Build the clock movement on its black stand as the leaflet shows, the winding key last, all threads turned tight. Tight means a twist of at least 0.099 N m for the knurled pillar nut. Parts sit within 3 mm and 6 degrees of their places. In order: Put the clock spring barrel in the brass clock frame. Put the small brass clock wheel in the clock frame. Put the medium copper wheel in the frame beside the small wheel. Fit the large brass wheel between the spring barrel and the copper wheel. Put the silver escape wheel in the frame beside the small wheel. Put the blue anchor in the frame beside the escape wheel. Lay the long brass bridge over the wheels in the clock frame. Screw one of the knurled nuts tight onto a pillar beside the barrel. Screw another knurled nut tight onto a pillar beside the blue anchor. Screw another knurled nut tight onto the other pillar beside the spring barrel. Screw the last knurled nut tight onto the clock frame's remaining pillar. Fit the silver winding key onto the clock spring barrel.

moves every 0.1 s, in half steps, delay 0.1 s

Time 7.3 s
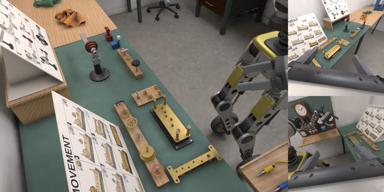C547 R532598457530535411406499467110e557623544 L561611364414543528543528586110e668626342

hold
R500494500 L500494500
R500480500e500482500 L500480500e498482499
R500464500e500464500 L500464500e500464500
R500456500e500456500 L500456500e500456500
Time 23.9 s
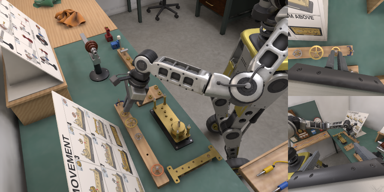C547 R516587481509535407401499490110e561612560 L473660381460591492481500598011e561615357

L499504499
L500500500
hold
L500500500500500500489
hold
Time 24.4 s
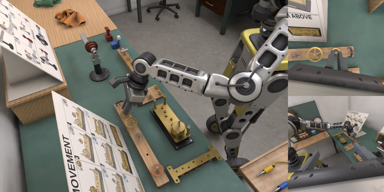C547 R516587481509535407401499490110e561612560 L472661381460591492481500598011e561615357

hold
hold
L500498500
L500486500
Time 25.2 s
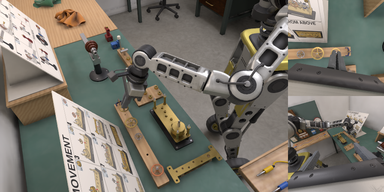C547 R516587481509535407401499490110e561612560 L473650381460591492481500598004e560612356

L542422491
L572450483
L594480478
L604498476
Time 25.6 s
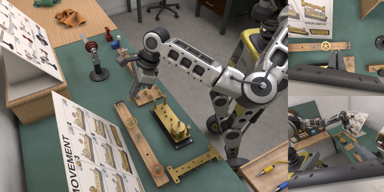C547 R516587481509535407401499490110e561612560 L484639378460591492481500598004e564609349

L604504476
L589516480
L565530485
L535538492
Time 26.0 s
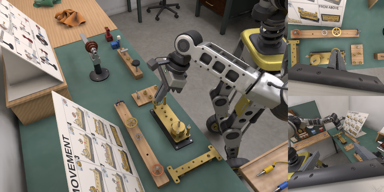C547 R516587481509535407401499490110e561612560 L506642373460591492481500598004e585605335

L511534497
L501520501
L500508500
L500502500
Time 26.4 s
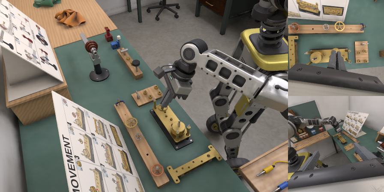C547 R516587481509535407401499490110e561612560 L507646373460591492481500598004e587605335

hold
hold
L509510506
L519522510
L517530508
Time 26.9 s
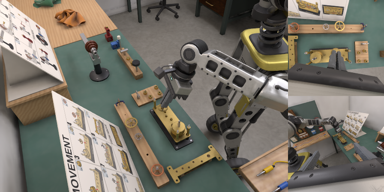C547 R516587481509535407401499490110e561612560 L509648374460591492481500598004e588606334

L510532504
L504528501
L500520500
L500516500
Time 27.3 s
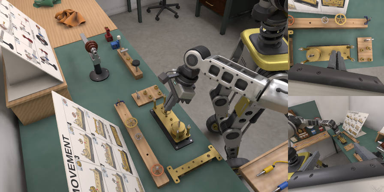C547 R516587481509535407401499490110e561612560 L511654375460591492481500598004e589607335

L500514500
hold
L500502500
hold
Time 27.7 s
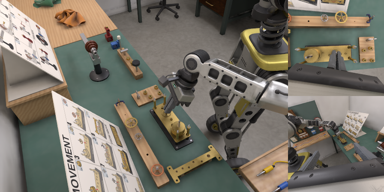C547 R516587481509535407401499490110e561612560 L511657375460591492481500598004e590608335

hold
L500500500500502500510
L500500500500502500507
hold
hold
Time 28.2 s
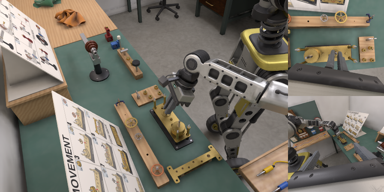C547 R516587481509535407401499490110e561612560 L511657375460591493482500598011e590608335

L500492500
L500478500
L499460496500498500500
L498444487
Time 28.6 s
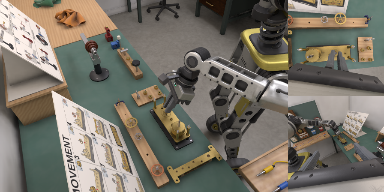C547 R516587481509535407401499490110e561612560 L510652374460591492481500598011e589606334

L494450463500492500500
L488474427500484500500
L485494398500480497500
L482500390501480499500
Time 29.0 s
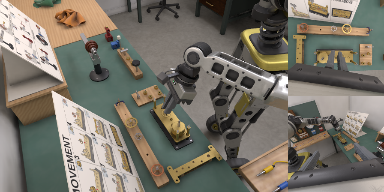C547 R516587481509535407401499490110e561612560 L508645360462592488471500596011e592600331

L482500390500478500500
L483500391500478500500
L484502396500478500500
L485504401499480499500
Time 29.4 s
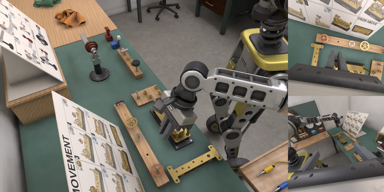C547 R516587481509535407401499490110e561612560 L504646336465592483456499590011e594596329

L489510425499484499500
L492520459
L497520483499498501500
L500512494
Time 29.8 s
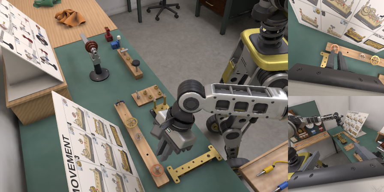C547 R516587481509535407401499490110e561612560 L503649325466592480450500586011e593598330

hold
hold
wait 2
L496516499
L490532496
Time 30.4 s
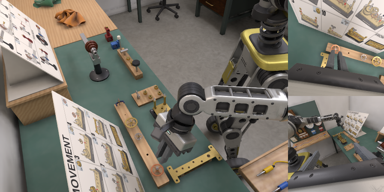C547 R516587481509535407401499490110e561612560 L503649325466592480450500586011e593598330

L487538493
L487534493
L490528493
L493522496
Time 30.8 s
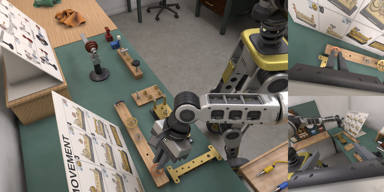C547 R516587481509535407401499490110e561612560 L500657324466592480450500586011e590602332

L496512499
hold
hold
L500500500500500500489
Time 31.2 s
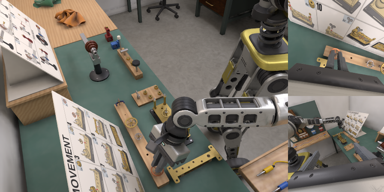C547 R516587481509535407401499490110e561612560 L499660323466592480450500586011e590603333

hold
hold
L500500500
L500498500
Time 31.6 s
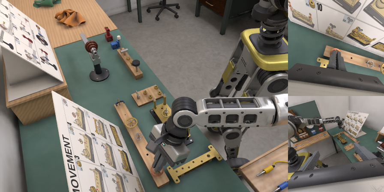C547 R516587481509535407401499490110e561612560 L499660323466592480450500586003e590603333

L500486500
L500472500
L500452500
L500436503
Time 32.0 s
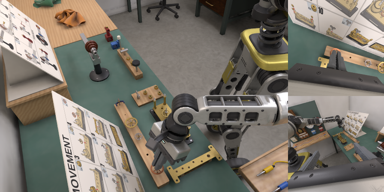C547 R516587481509535407401499490110e561612560 L499654323466592480450500586003e590601332

L503420511
L507418527
L516442555
L525474583
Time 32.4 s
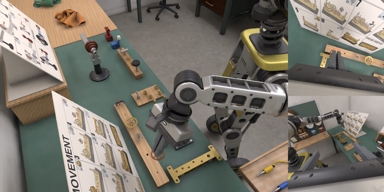C547 R516587481509535407401499490110e561612560 L501638330466592480450500586003e591596330

L530494596
L530500596
L530502596
L530502596
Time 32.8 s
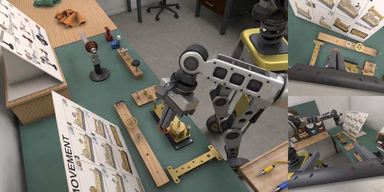C547 R516587481509535407401499490110e561612560 L508637351466592480450500586003e591598331

L528502594
L527506587
L518526562
L509544534
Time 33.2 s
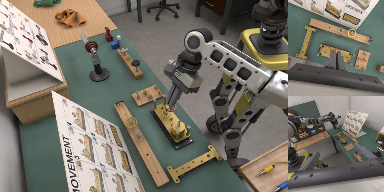C547 R516587481509535407401499490110e561612560 L513638367466592480450500586003e587602333

L504544513
L503532503
L500516500
L500506500
